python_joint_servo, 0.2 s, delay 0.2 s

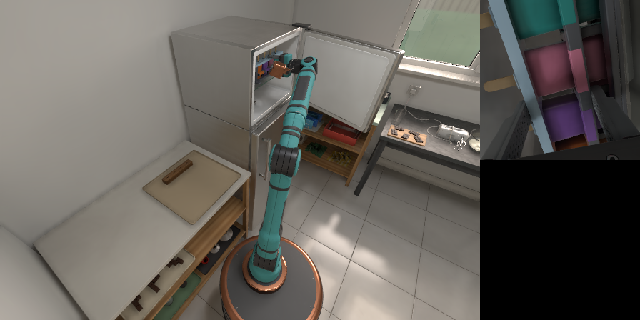R joints 56 7 68 79 76 -162, 628 -468 1382, 95 29 -11, -11 -3 -99, 63. Base. Camera -299 444 1835, 59 -44 -67, -60 -80 0
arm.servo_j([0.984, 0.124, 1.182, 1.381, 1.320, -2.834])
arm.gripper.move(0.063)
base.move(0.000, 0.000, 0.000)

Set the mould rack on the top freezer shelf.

arm.servo_j([0.914, 0.144, 1.185, 1.379, 1.248, -2.848])
arm.gripper.move(0.056)
